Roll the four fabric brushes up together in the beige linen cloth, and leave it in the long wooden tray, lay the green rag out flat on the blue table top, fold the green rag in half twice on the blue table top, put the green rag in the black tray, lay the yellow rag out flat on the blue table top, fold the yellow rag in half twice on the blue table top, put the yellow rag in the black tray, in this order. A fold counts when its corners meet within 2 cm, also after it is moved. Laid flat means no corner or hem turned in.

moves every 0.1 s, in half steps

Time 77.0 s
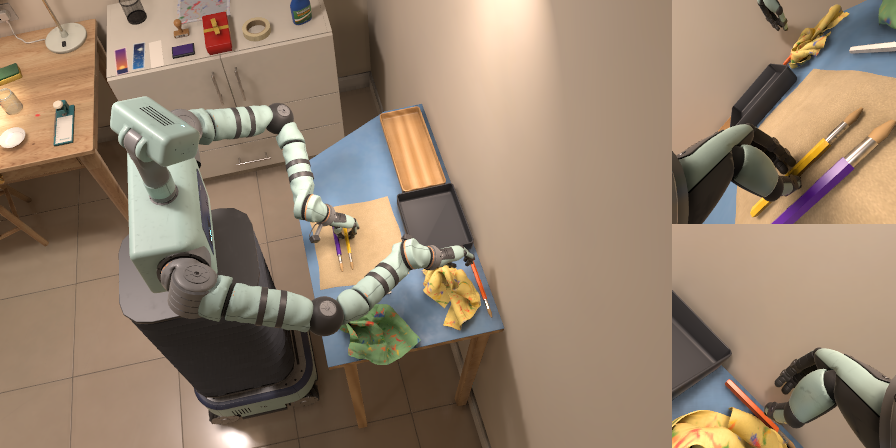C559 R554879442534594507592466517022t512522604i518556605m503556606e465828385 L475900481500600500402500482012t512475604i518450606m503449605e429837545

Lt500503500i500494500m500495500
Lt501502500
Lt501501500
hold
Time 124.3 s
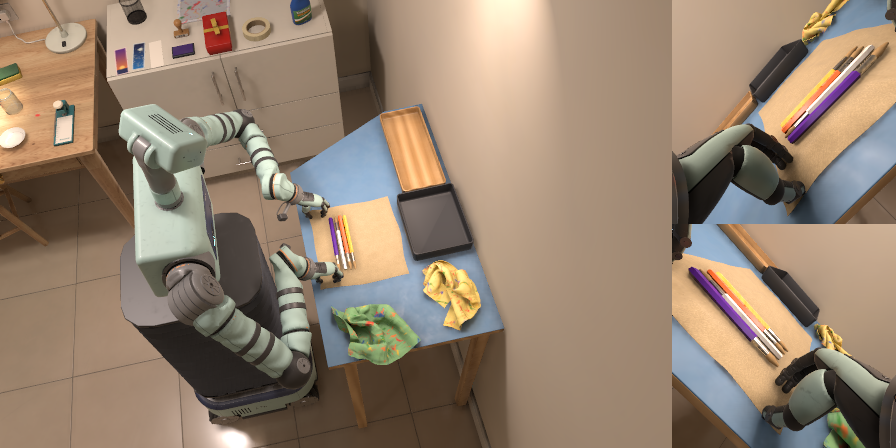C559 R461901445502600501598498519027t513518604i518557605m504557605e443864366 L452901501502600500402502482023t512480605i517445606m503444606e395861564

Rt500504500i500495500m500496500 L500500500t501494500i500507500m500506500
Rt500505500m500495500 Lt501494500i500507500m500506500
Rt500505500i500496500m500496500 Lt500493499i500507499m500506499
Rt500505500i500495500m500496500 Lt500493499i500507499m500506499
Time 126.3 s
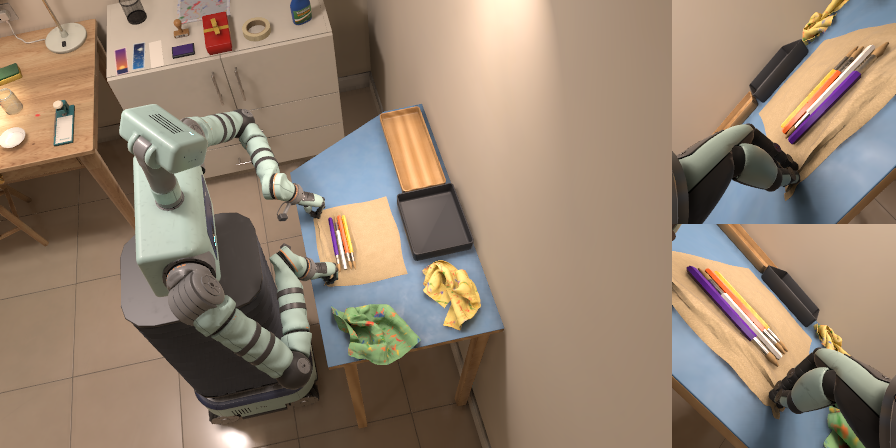C559 R461901445503600501598497519000t511538603i518536603m504536605e443864366 L452901501502600500402502482000t513468605i518458605m503463604e395861564

R504500501 L504500501
R504500501m501493495 L504500501
R504502499 L504500501
R504500499 L504500501
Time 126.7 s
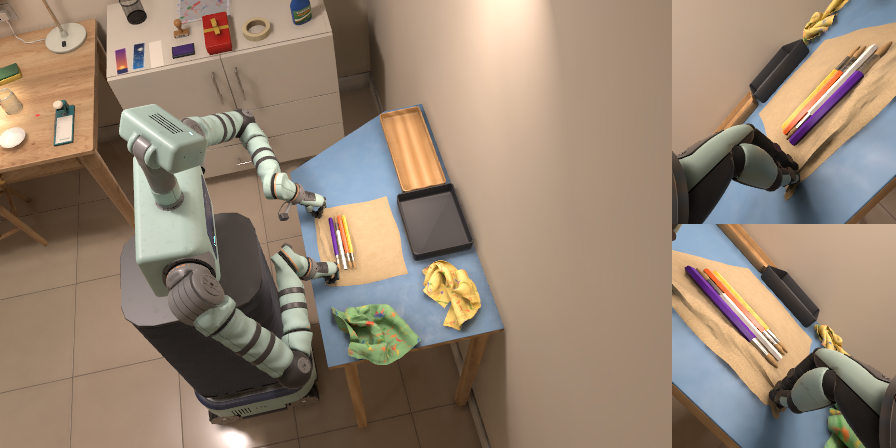C559 R462901445503600501598497519000t511539603i518536603m503536604e443864366 L453901501502600500402502482000t513468605i518458605m503463604e396861564

R504500499 L504500501
R504500499 L504500499
R504500499 L504500499
R506500500 L504500501
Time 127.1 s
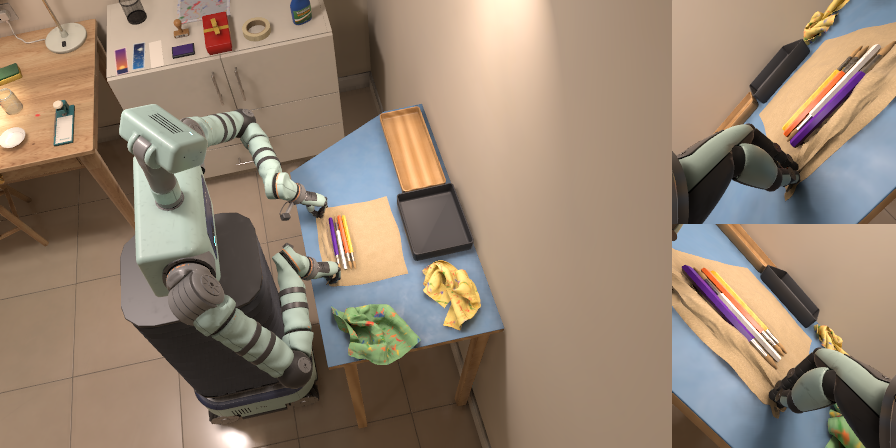C559 R463901446503600501598497519000t511539603i518536603m503536604e443863366 L454901502502600500402502482000t513468605i518458605m503463604e396861564

L504500501
R504500501 L504500501
hold
hold
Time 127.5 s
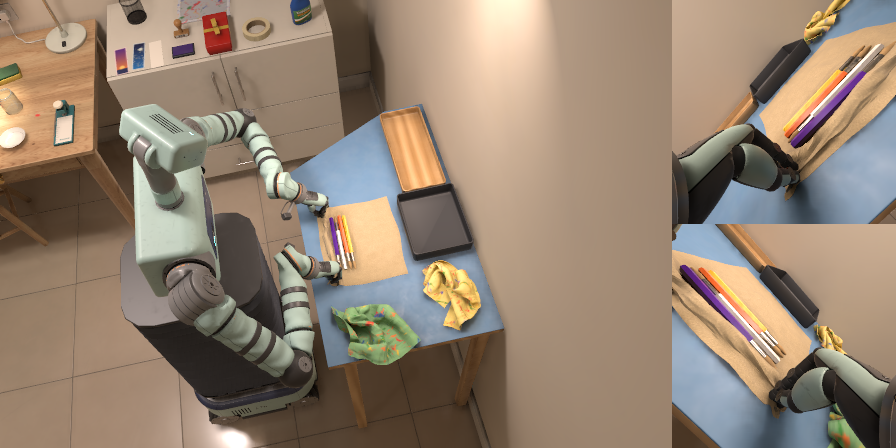C559 R464901446503600501598497519000t511539603i518536603m503536604e444863366 L455901502502600500402502481000t513468605i518458605m503463604e397860564

hold
hold
hold
hold
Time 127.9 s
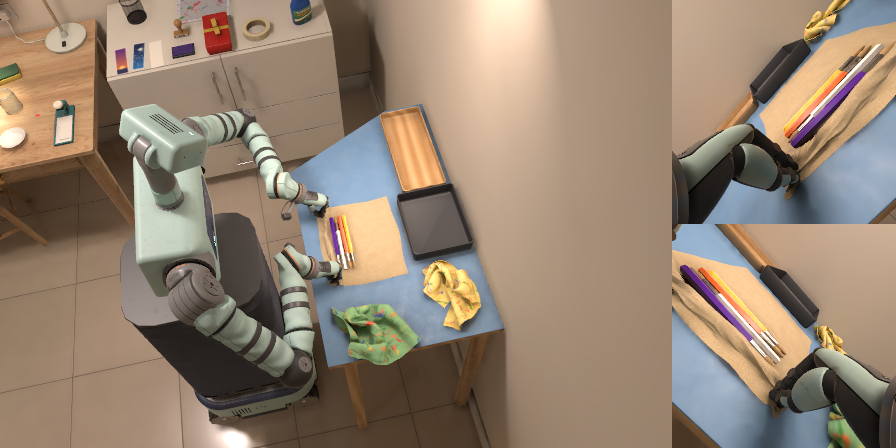C559 R464901446503600501598497519000t511539603i518536603m503536604e444863366 L455901502502600500402502481000t513468605i518458605m503463604e397860564

hold
R501496498499502502500 L500496500
R503492499499502504500 L502492501499500502500
R502486501499500504500e511488504 L502486501500500506500
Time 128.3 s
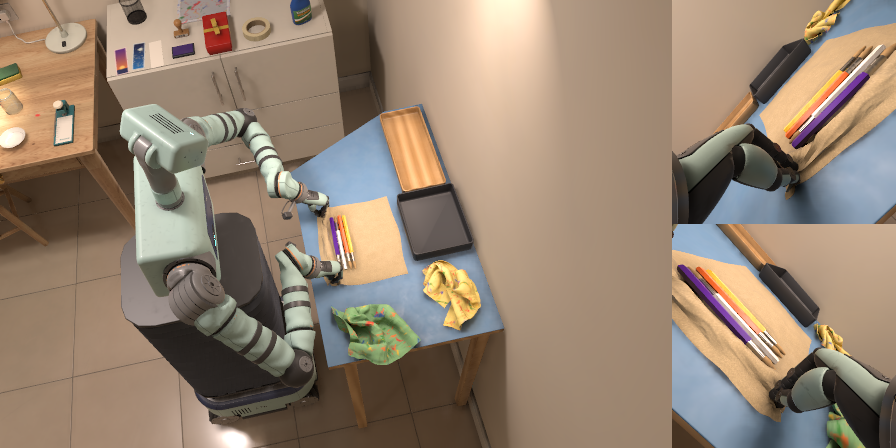C559 R464901446501600501598499518000t511540603i518536603m503536604e444863366 L455900502501600500402501481000t513468605i518458605m503463604e397860564

R502480501498498506500e514486502 L503480499500500506500
R502478501500500506500 L503478499498500506500
R504478501500500506500 L502478501498500506500
R504478499498500506500 L504478501500500506500
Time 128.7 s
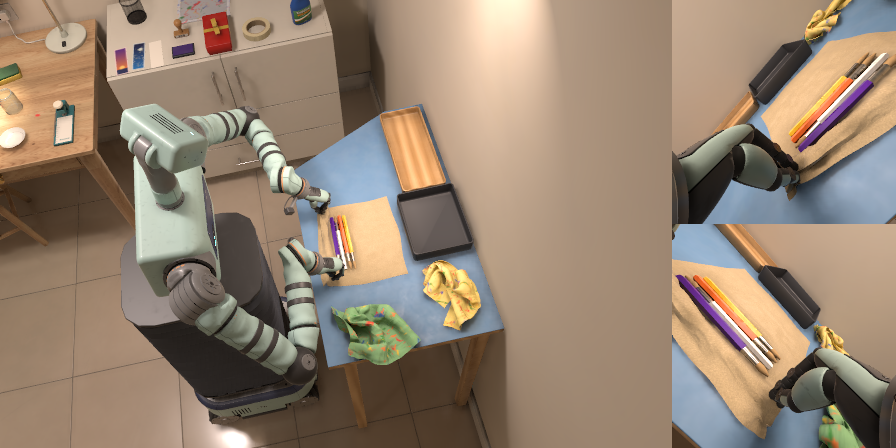C559 R465896446496600500598504518000t511540603i518536603m503536604e446861367 L456896502496600499402496481000t513468605i518459605m503463604e399858564

R504480499498500506500t501496502i500505502m500505501 L504480499500500506500
R502484501498500506500 L503484499498500506500
R500490500 L502488501499500504500
R500494500499500502500t501496500i500501500
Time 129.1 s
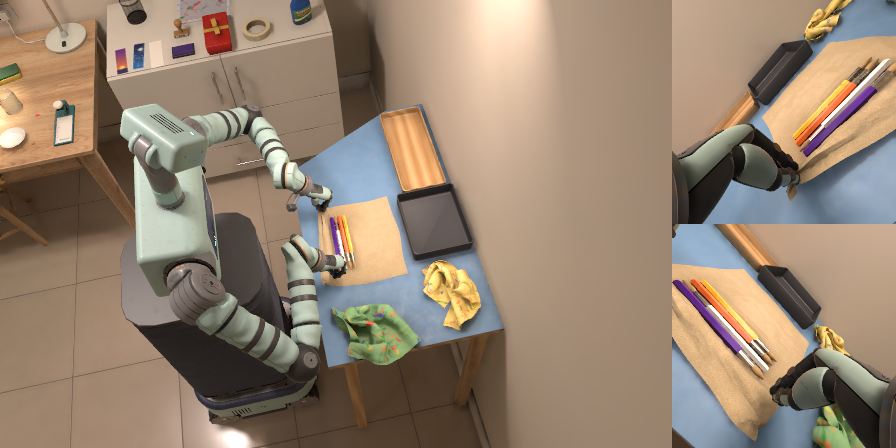C559 R466894446493600499598508518000t511539604i518542606m503539604e448859368 L457894502492600499402492482000t513468605i518459605m503463604e402857564

Rt500496500 L498496499
Ri501500500m499503501
Rt500497500m499503501
Rt500498500
hold
Rt499498499i501501500 L498498499
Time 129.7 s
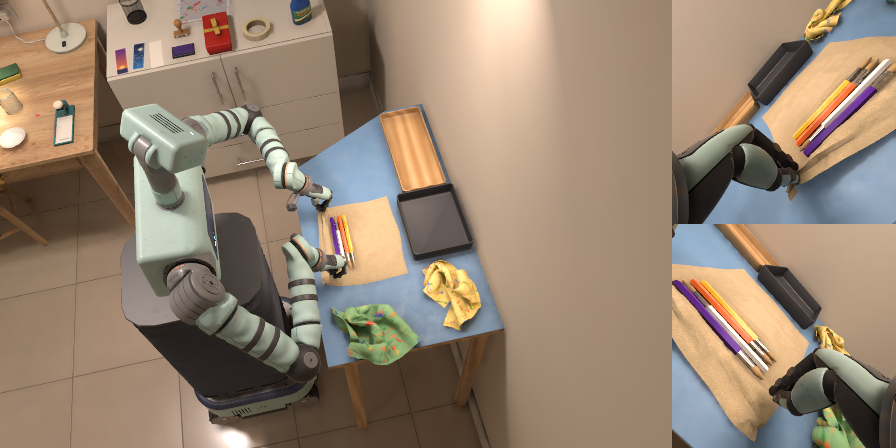C559 R466894446492600499598508518000t511539602i519541605m503539604e448859368 L457893502492600499402492482000t513468605i518459605m503463604e402857564

hold
Rt499498500
Rm499503502
Ri501503501
Rt499498500
R496498499t499496501i501505502m499505502
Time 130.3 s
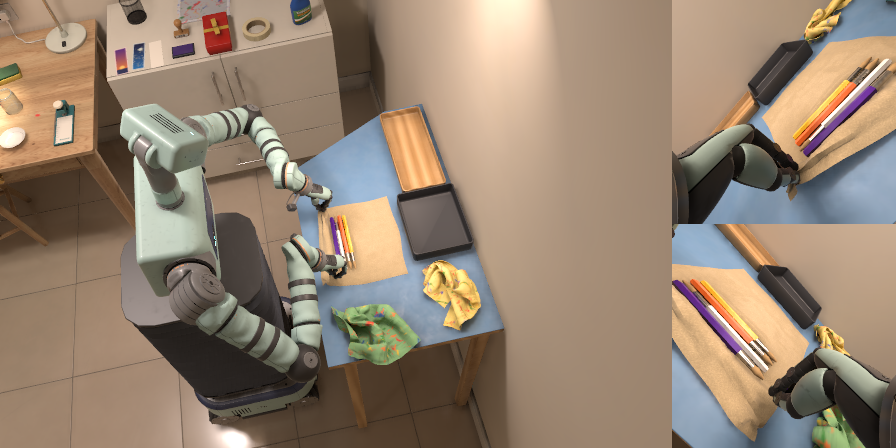C559 R466894446492600499598508518000t511537602i520540605m502541605e448859368 L457894502492600499402492482000t513468605i518459605m503463604e402857564

R494500498501500498500t499487501i502512503m499511502
R492502500502500494500t499479502i502521503m499519502 L498498499
R490502499502500494500t500479501i501521501m499517500
R490504499502500494500t501486500i499516499m500514499
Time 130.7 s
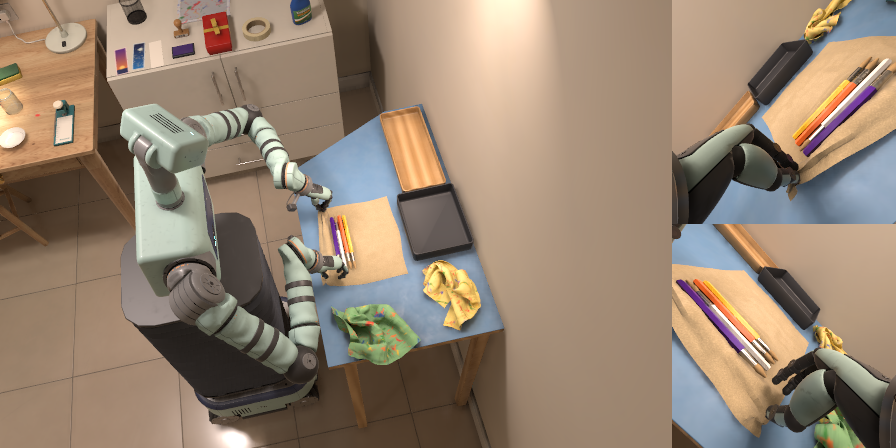C559 R465895446496600500598504518030t510518604i522560608m501559607e447860368 L457894502492600499402492482000t513468605i518459605m503463604e402857564

R490506499500500492500i498507498m502507498
R489504501500500492500t501498500i498502499
R489504501502500494500i498500499
R490504499502500494500t501501501
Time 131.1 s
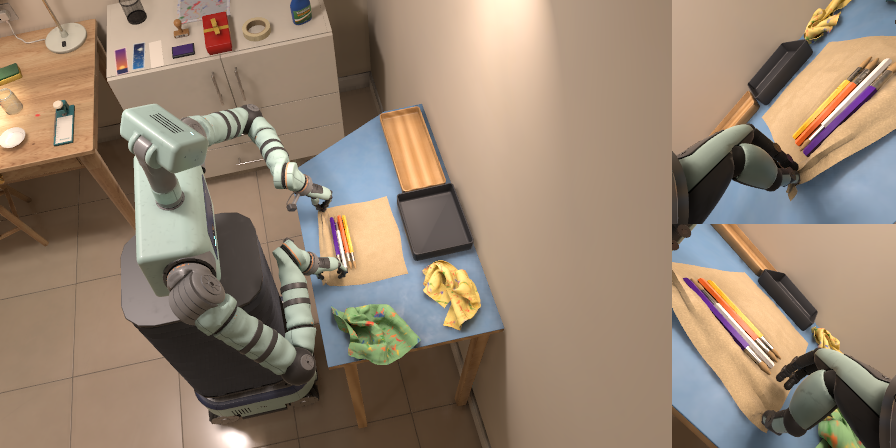C559 R463897446501600501598499518038t511514603i519564606m503564605e445862367 L457894502492600499402492482000t513468605i518459605m503463604e402857564

R492502500
R494504500501500498500t501501501
R498506499t501501501i499499500m501499500
R498510499
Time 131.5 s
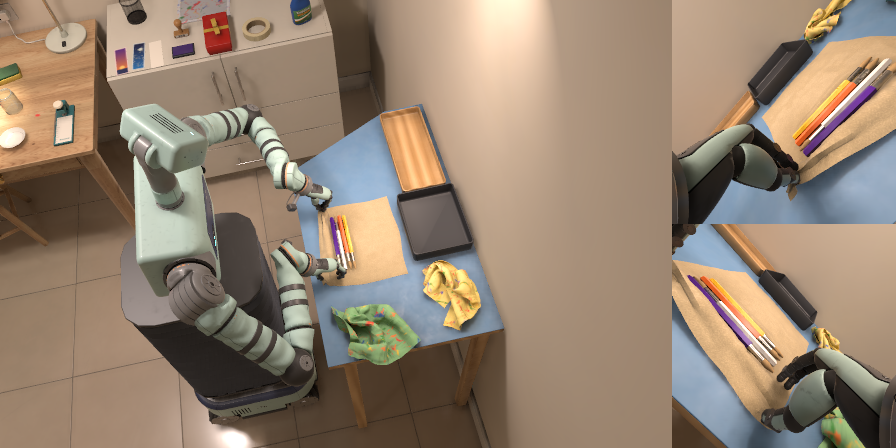C559 R462898446502600501598498518036t512515605i518564606m503564605e444863367 L457894502492600499402492482000t513468605i518459605m503463604e402857564

R498514499
R498514499
R498510499t501500500
R498506499
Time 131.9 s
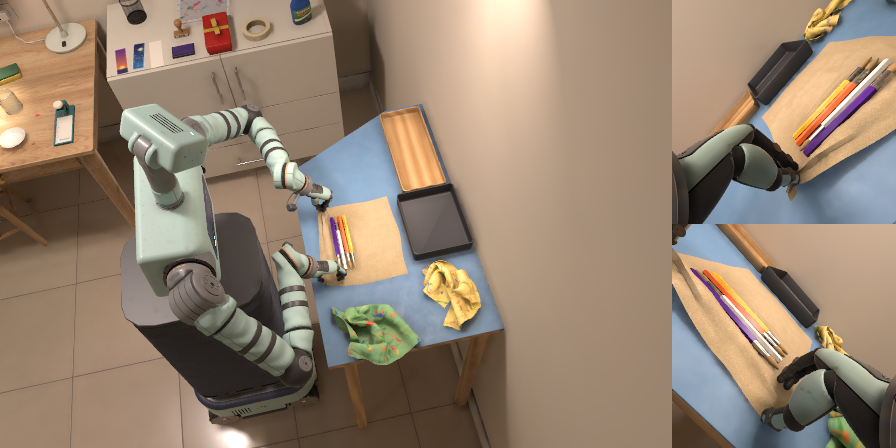C559 R462901446502600501598497518036t512515605i518563606m504563605e443864367 L457894502492600499402492482000t513468605i518459605m503463604e402857564

hold
hold
Rt501500500 L500498500
hold
Rt501505500i500494500m500495500
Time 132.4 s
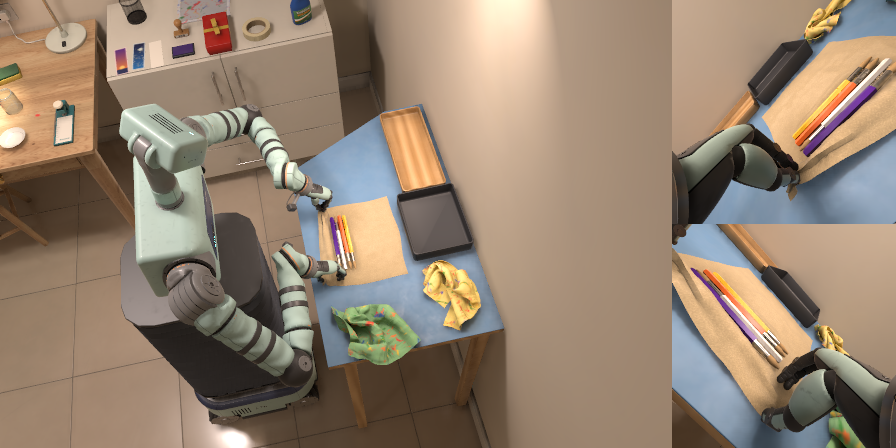C559 R462901446502600501598498518035t512515604i518563606m504563605e443863367 L457894502492600499402492482000t513468605i518459605m503463604e402857564

hold
Ri500494500m500495500
Rt501505500i500493500m500495500
Rt501506500i500494500m500495500
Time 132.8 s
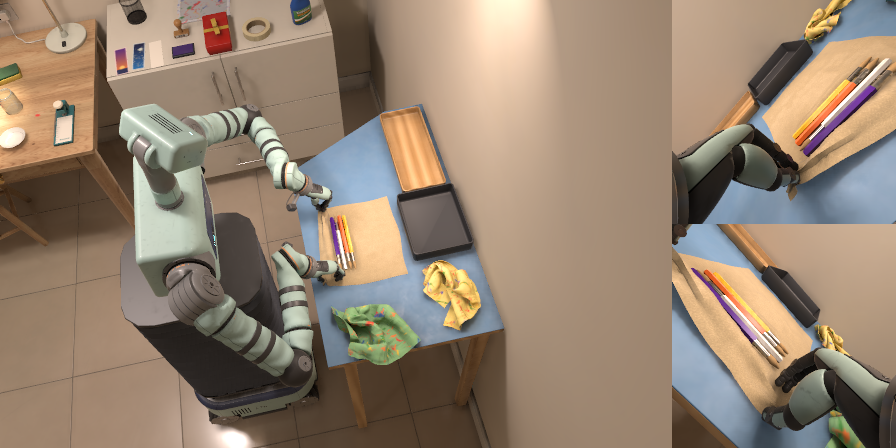C559 R462901446502600501598498518027t512517605i518556606m504557605e443864367 L457894502492600499402492482000t513468605i518459605m503463604e402857564

Ri500493500m500495500
R501502498t501507500i500493500m500495500
Rt501507500i500493500m500495500
Rt500508500i500493500m500495500
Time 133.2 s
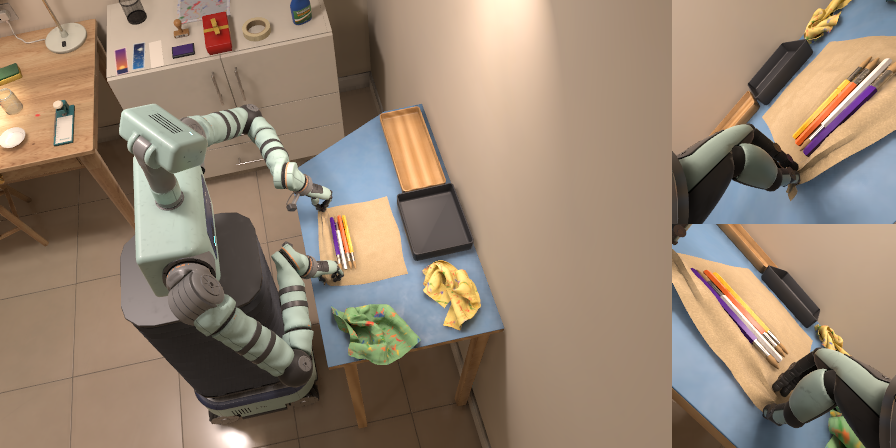C559 R462901446502600501598498518017t512520605i518548606m504551606e443863367 L457894502492600499402492482000t513468605i518459605m503463604e402857564

Rt500508499i500493499m500495500
Rt500509499i500492498m500494500
Rt500509499m500494500
Rm500494500
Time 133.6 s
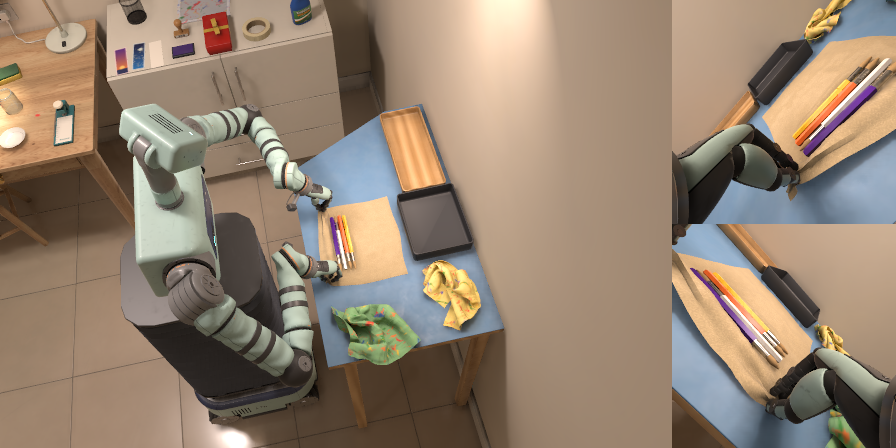C559 R462901446502600501598498518005t512525605i518541605m504546606e443863367 L457894502492600499402492482000t513468605i518458605m503463604e402857564

Rt500507499m500494499
Rt500507499m500494499
Rt500508499
Rt501504499m500499500
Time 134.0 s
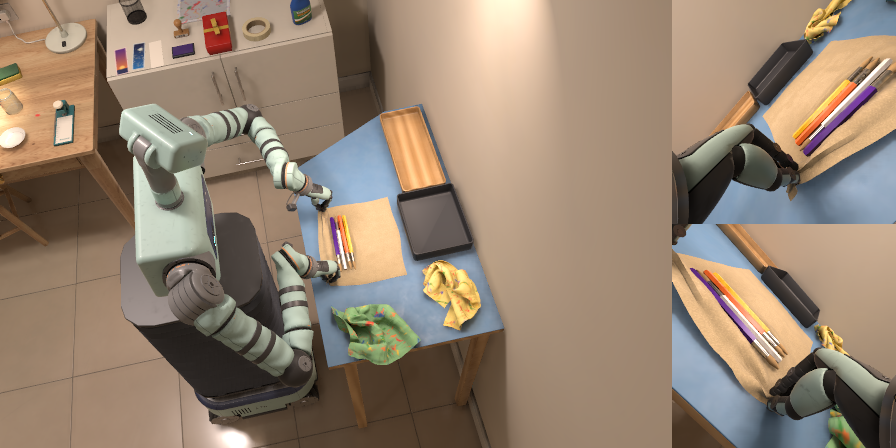C559 R462901446502600501598498518000t512528605i518540605m504540606e443863367 L457894502492600499402492482000t513468605i518458605m503463604e402857564

Rt501509497i499495498m500498498
Rt501513496i499493497m500496498
hold
hold
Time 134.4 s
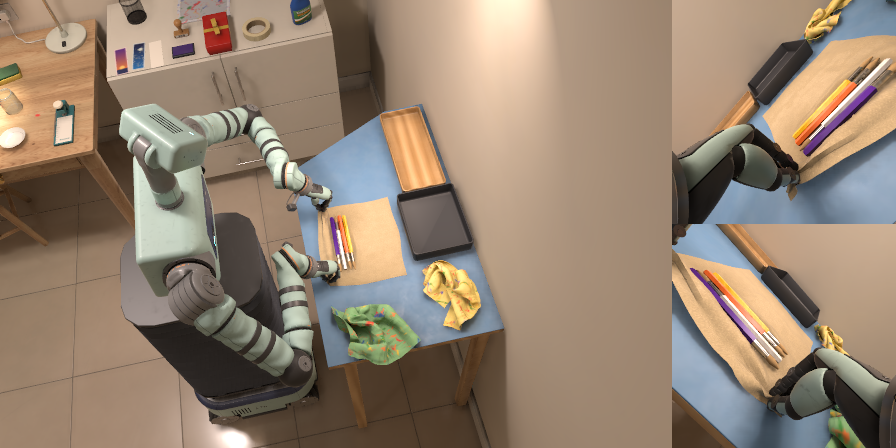C559 R462901446502600501598498518000t512529605i518539604m503539606e443863367 L457894502492600499402492482000t513468605i518458605m503463604e402857564

R503502499
hold
R503502499
hold
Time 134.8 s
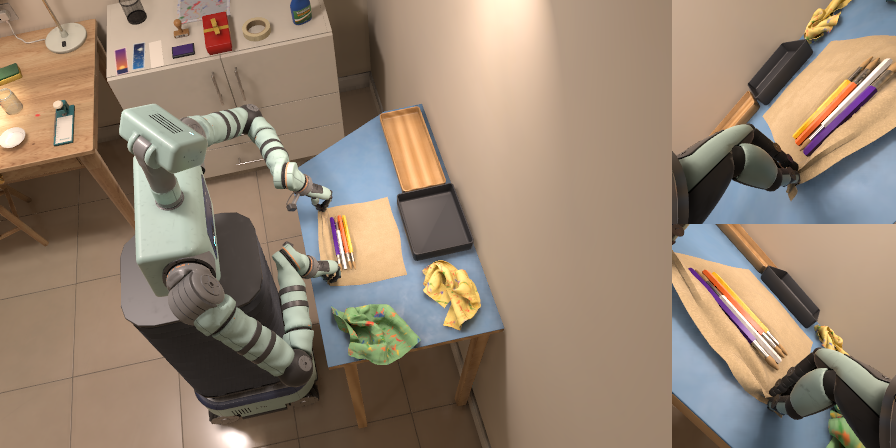C559 R463901446502600501598498518000t512529605i518539604m503539606e444863367 L457894502492600499402492482000t513468605i518458605m503463604e402857564

R502502501
hold
R503502499
R503502499
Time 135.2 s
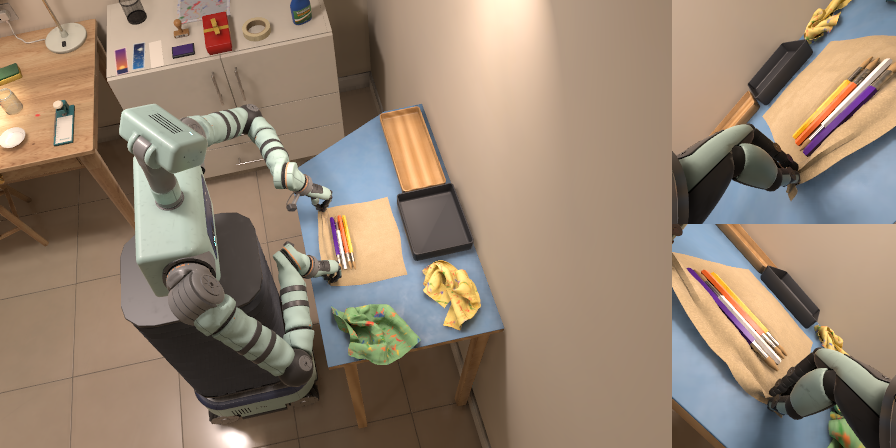C559 R463901447502600501598498518000t512529605i518539604m503539606e444863367 L457894502492600499402492482000t513468605i518458605m503463604e402857564

R503502499
Re506494502
R503502499
hold
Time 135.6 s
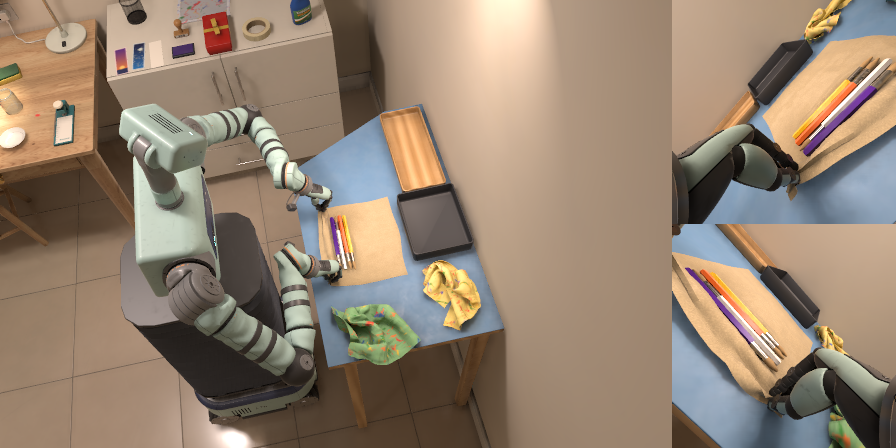C559 R464901447502600501598498518000t512529605i518539604m503539606e445862367 L457894502492600499402492482000t513468605i518458605m503463604e402857564

R503502499
hold
hold
hold
hold
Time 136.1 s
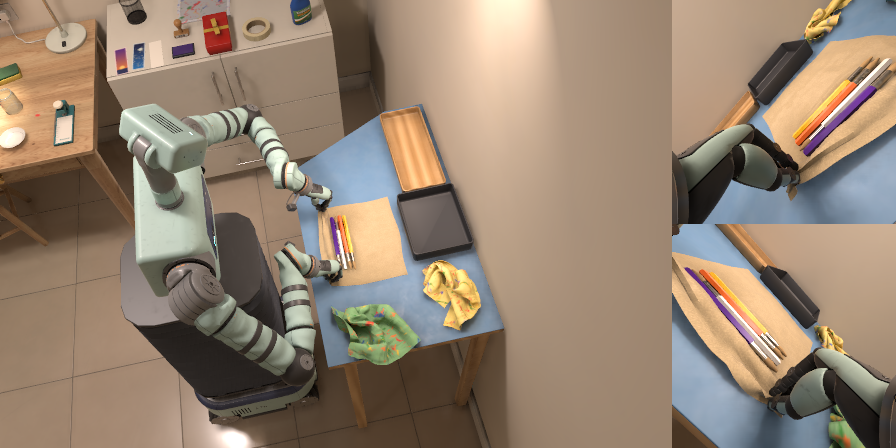C559 R464901447502600501598498518000t512529605i518539604m503539606e445862367 L457894502492600499402492482000t513468605i518458605m503463604e402857564

hold
hold
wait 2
R503496499499500502500
R504488499499500504500
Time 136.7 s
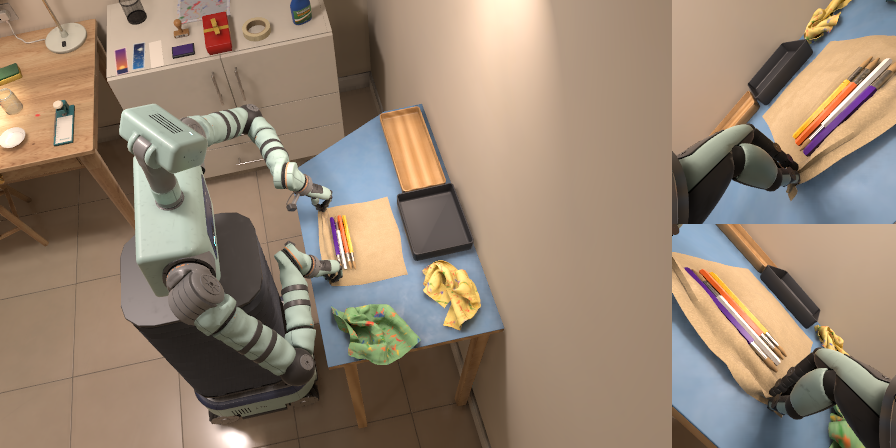C559 R464901447502600501598498518000t512529605i518539604m503539606e445862367 L457894502492600499402492482000t513468605i518458605m503463604e402857564

R506480500498500506500
R506476502497500510500
R508476502499500510500
R510476501499500510500 L498496499
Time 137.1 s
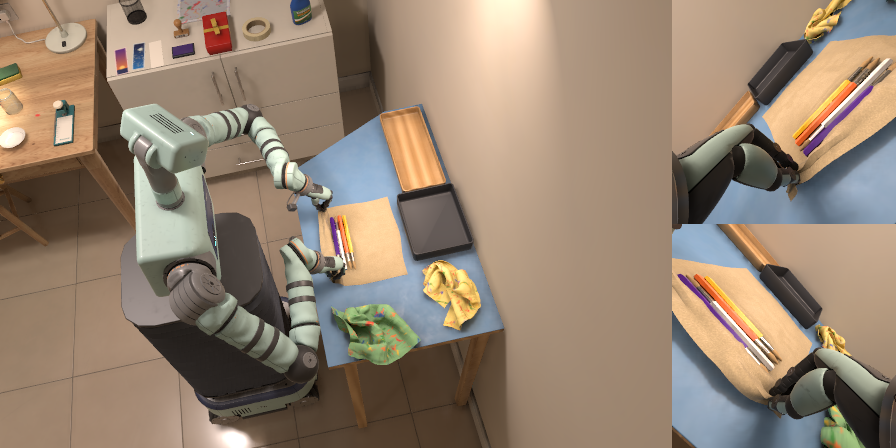C559 R465897447496600499598504518000t512530605i518539604m503539606e447860368 L457894502492600499402492482000t513468605i518458605m503463604e402857564

R510478501498500512500 L502494501499500504500
R512482502498500512500 L508494500498500506500
R514482502496500511500 L514492502499500510500
R515484500496500511500 L518490503498500512500
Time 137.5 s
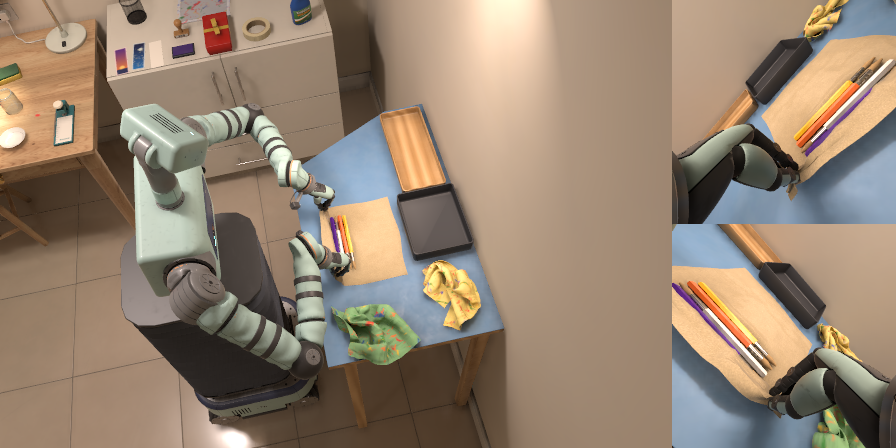C559 R468893447486599498597515518000t512530605i518539604m503539606e451857370 L459893503488599498403487482000t513468605i518458605m503463604e404855564

R516486503498500512500 L518488502498500512500
R518486503499500510500 L518488502498500512500
R516488503499500510500 L518488503498500512500
R514490502499500510500 L516488503496500511500
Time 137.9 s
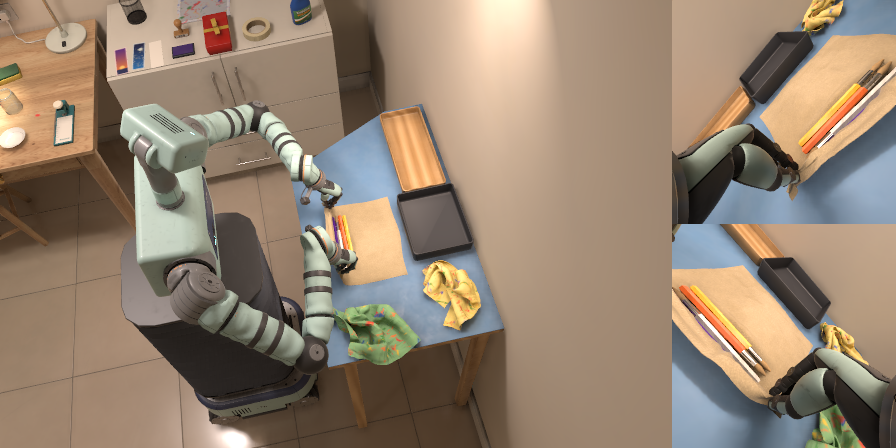C559 R472891448477597496596523518000t512530605i518539605m503539606e454853371 L463891504478597497404478482000t513468605i518459605m503463604e409852563

R512492502498500506500 L512490502497500510500
R510494501499500504500 L508492500498500506500
L504496501
L500496500
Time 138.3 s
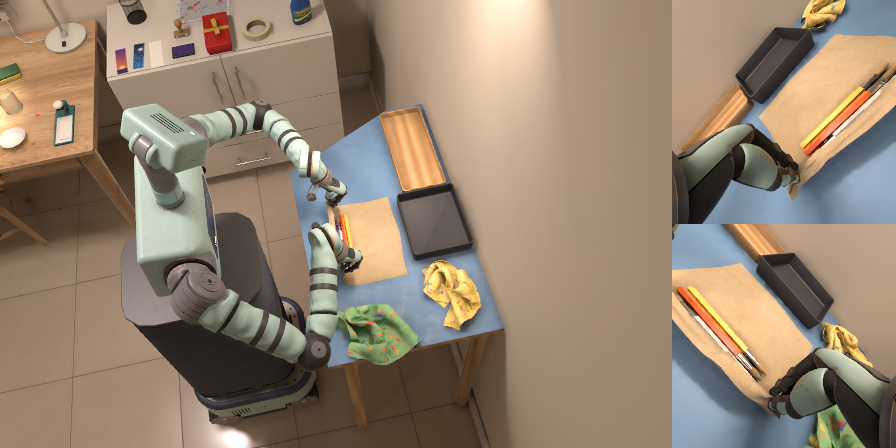C559 R475890448473596495595527518000t512530605i518539605m503539606e455852372 L465890504473596495405473482000t513468605i518459605m503463604e411850563

hold
hold
hold
hold
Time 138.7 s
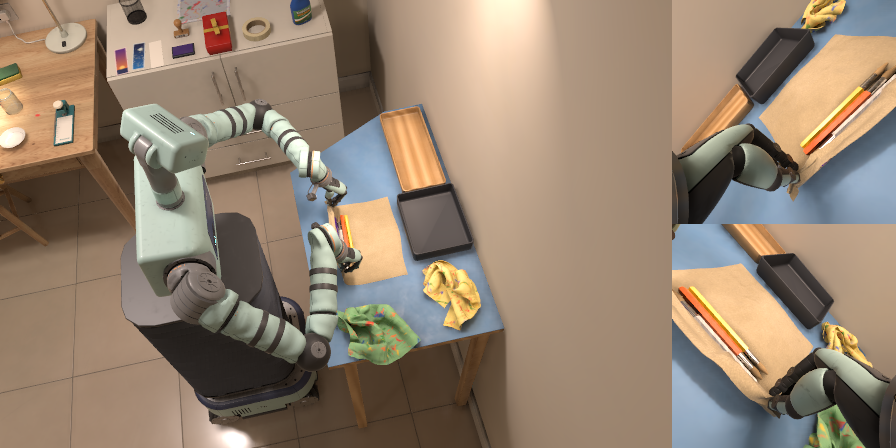C559 R475890448473596495595527518000t512530605i518539605m503539606e455852372 L465890504473596495405473482000t513468605i518459605m503463604e411850563

R502498501499500504500 L502498501501500504500
R506498502500500508500 L506498500500500508500
R510500501499500510500 L510500501499500510500
R512500502498500512500 L512502502498500512500
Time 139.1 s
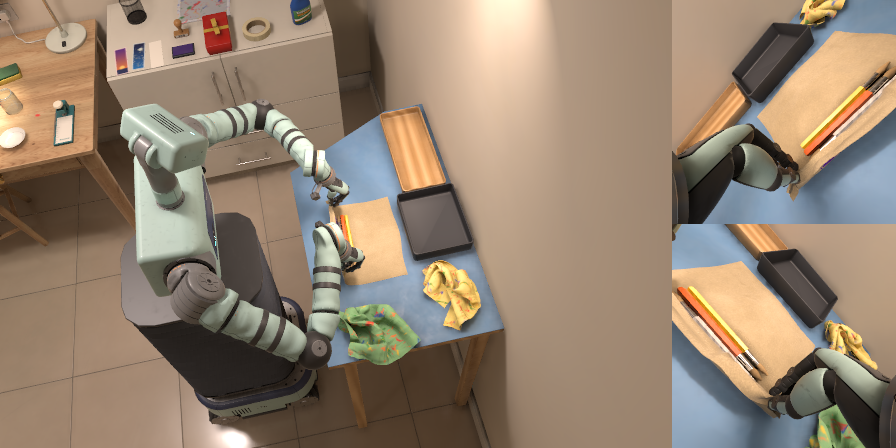C559 R476890449468595495593532518000t512530605i518539605m503539606e456851373 L466890504468595495407468482000t513468605i518459605m503463604e413849562

R514502502498500514500 L514502502498500514500
R514502502498500514500 L516502503498500514500
R514502502498500514500 L516502503498500514500
R514502502498500514500 L514502502496500513500
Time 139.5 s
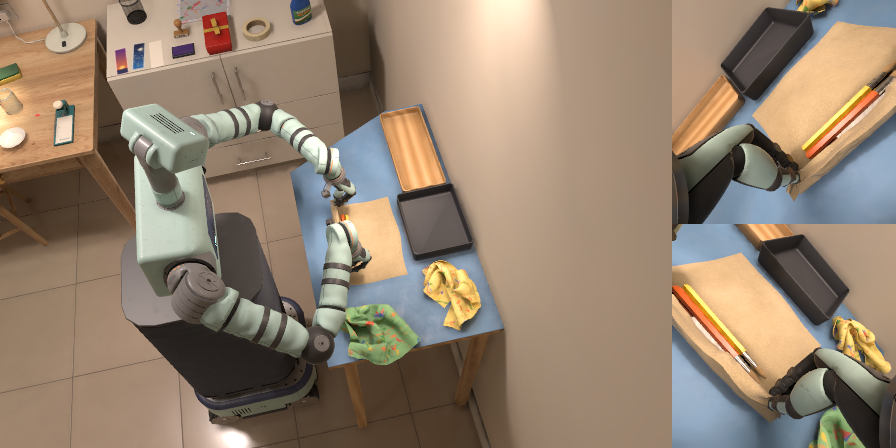C559 R479891449459591493589541517000t512530605i518539605m503539606e458850376 L470891505459591493411458483000t513468605i518459605m503463604e417848559

R514502502498500514500 L514502502496500513500
R514504502498500514500 L514502502498500514500
R515504500498500514500 L514506502497500516500
R515506500498500514500 L514506502497500516500
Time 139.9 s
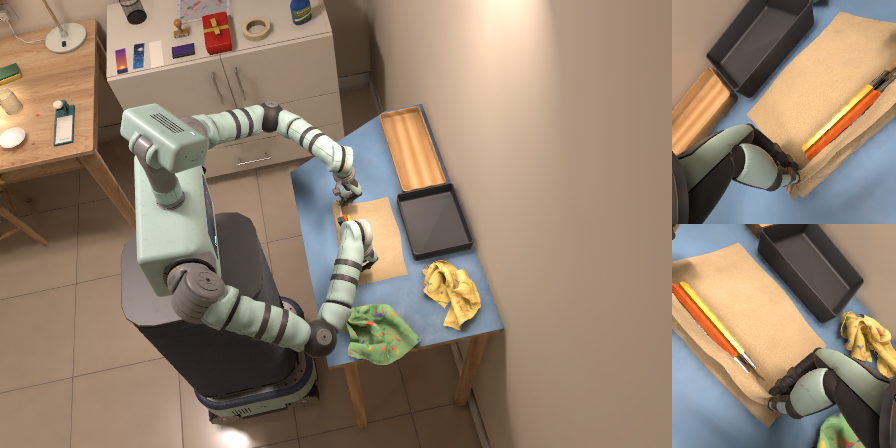C559 R482892450448585491583553516000t512530605i518539605m503539606e459849380 L473893505447584490417446485000t513468605i518459605m503463604e421847556

R514508502498500514500 L514506502498500514500
R512508502498500514500 L512508502498500512500
R510506501498500514500 L512506502498500512500
R510506501496500511500 L510506501498500512500
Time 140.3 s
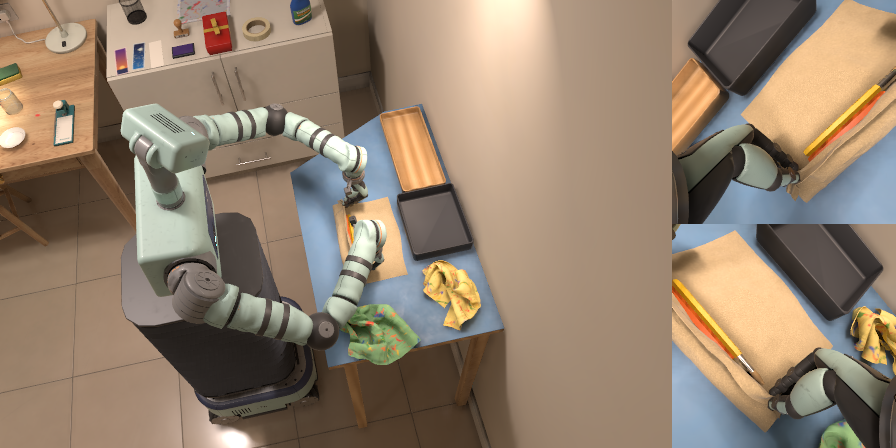C559 R485895450438578489577563515000t512530605i518539605m503539606e461848384 L476895506438578489423437486000t513468605i518459605m503463604e425846552

R508506500498500508500 L508504500498500508500
R506504502498500506500 L506502502498500506500
L500500500
hold
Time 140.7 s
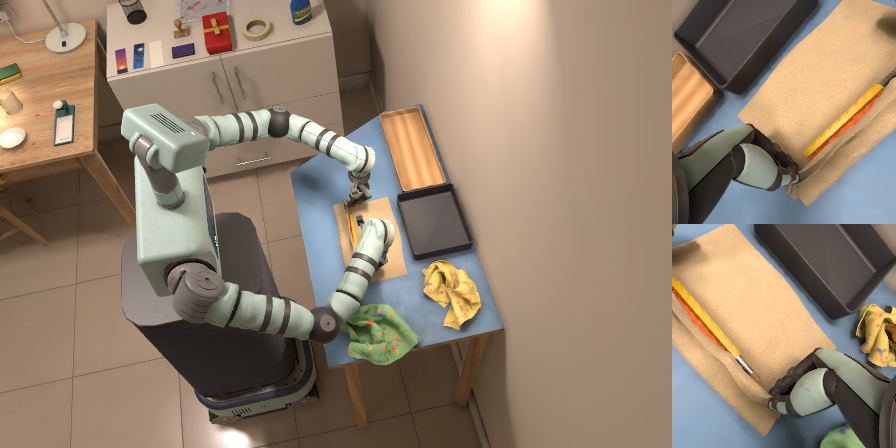C559 R487896451434575488573567514000t512530605i518539605m503539606e461847388 L478896506434574488427433486000t513468605i518459605m503463604e427846550

hold
hold
hold
R503498499 L502500501
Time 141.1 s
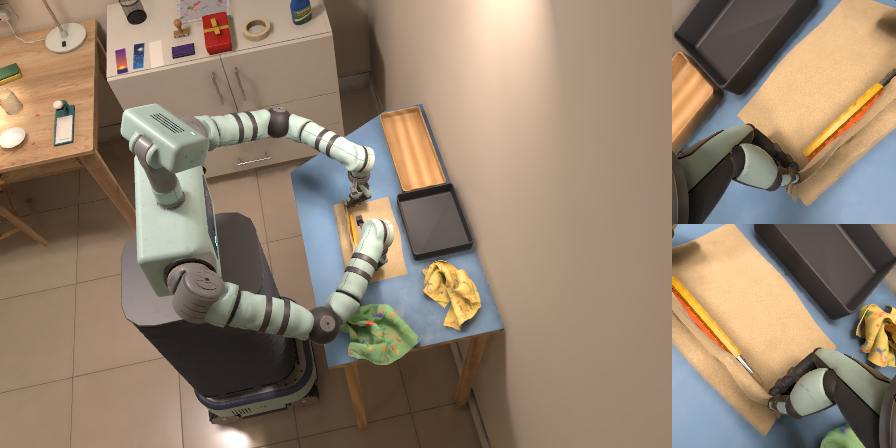C559 R487896451435575488574566514000t512530605i518539605m503539606e461847387 L478896506434575488427433486000t513468605i518459605m503463604e427846550

R506500500 L506500500
R510502503 L510502501
R512504502 L512502502
R510502501500500500500 L510502501
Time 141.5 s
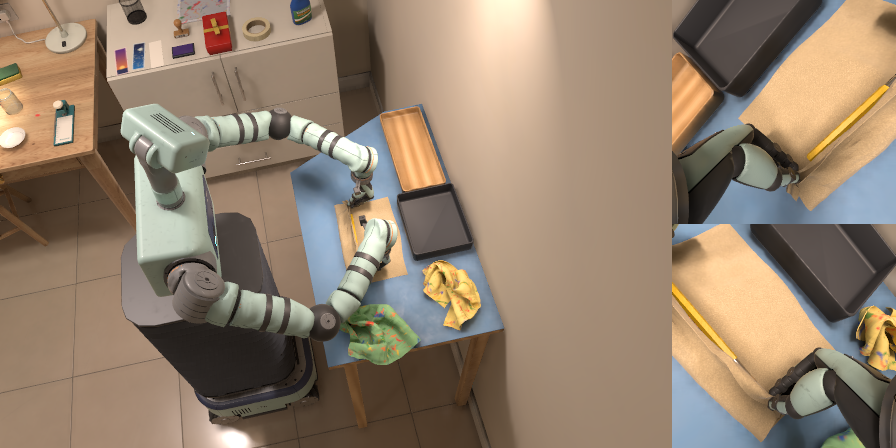C559 R489897451435575488573567514000t512530605i518539605m503539606e461847389 L480897507434574488427433486000t513468605i518459605m503463604e428846548

R506500500 L506500500
hold
hold
hold
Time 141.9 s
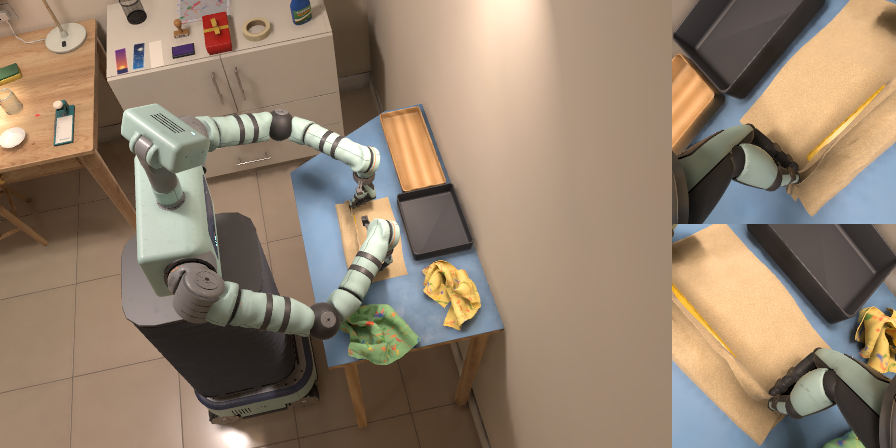C559 R491897451434575488573567514000t512530605i518539605m503539606e461847390 L481897507434574488427433486000t513468605i518459605m503463604e428846547

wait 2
Rt502511497m500498498 Lt503470486m502506496
Rt502505498i500501500m500503499 Lt502481492i498509495m501499498
Rt501497499i500512502m500512500 Lt500499498i499494500m500488501
Rt501492499i500517501m500513500 Lt500509499i500487500m501486501
